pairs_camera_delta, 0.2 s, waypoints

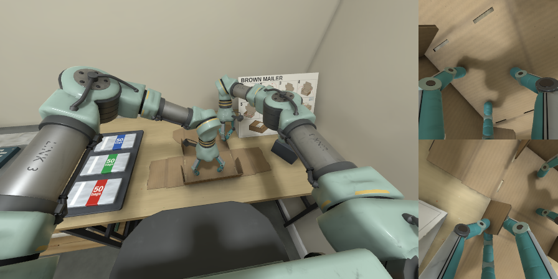R 82 -14 697, 6 90 44, -99 11 -10, 9, tips 0 -5 147, 14 10 149, -13 8 148. L -8 115 610, 0 70 71, -17 -70 69, 89, tips 0 52 147, 46 -26 146, -45 -26 146. Base. Camera 533, 0 -70 -72

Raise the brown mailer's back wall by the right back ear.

R: position x=-1 y=+2 z=+2 rotation rx=-0.4 ry=-0.3 rz=+0.2 grip=-9 thumb thumb_x=+0 thumb_y=+13 thumb_z=-7 index index_x=-6 index_y=-11 index_z=-4 middle middle_x=+3 middle_y=-10 middle_z=-4 | L: position x=-1 y=+10 z=+9 rotation rx=-0.1 ry=-0.1 rz=+0.2 grip=+1 thumb thumb_x=+0 thumb_y=-1 thumb_z=+0 index index_x=-1 index_y=+0 index_z=+1 middle middle_x=-1 middle_y=+0 middle_z=+1 | base forward=+0 left=+0 turn_left=+0.0
